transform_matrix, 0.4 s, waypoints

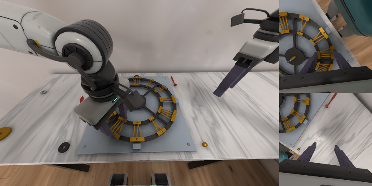R 405 -320 118, 0 0 -100, 52 -86 0, 77. L 297 77 43, 0 0 -100, -88 47 0, 67. Base. Head 0 46. Camera 151 0 354, 70 0 -72, 0 -100 0
right matrix: 0.855 0.518 0.000 0.405 0.518 -0.855 -0.003 -0.320 -0.002 0.002 -1.000 0.118; gripper: 0.077
left matrix: -0.474 -0.881 0.004 0.297 -0.881 0.474 0.004 0.077 -0.006 -0.001 -1.000 0.043; gripper: 0.067
base: 0.000 0.000 0.000
head: -0.001 0.800

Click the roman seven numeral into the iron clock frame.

right matrix: 0.855 0.518 -0.001 0.405 0.518 -0.855 -0.002 -0.320 -0.002 0.002 -1.000 0.117
left matrix: -0.474 -0.880 0.003 0.297 -0.880 0.474 0.004 0.077 -0.005 0.000 -1.000 0.043; gripper: 0.082
head: -0.002 0.800
